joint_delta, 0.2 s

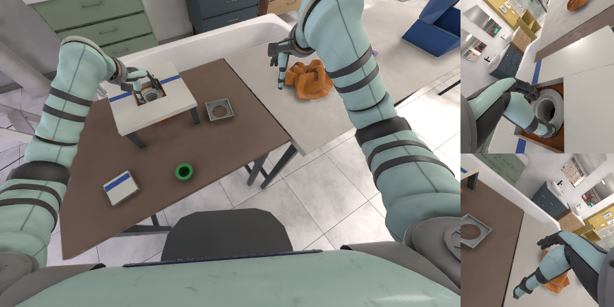R joints 61 40 -21 113 92 -139 100, 538 -170 1010, 0 0 -100, 100 0 0, 81, tips 13 -10 103, 18 89 104, 3 90 105. L joints 46 43 -13 96 79 -97 35, 590 248 911, 1 0 -100, -92 40 -1, 60, tips 12 -3 105, 18 -75 106, 3 -75 105. Torso joints 209. Base. Camera 143 -7 1309, 44 -4 -90, -6 -100 1

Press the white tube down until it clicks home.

R505499499496502499500500t500500500 L493496498496494507492501t503499500i500500499m501498501 T499 B500500500
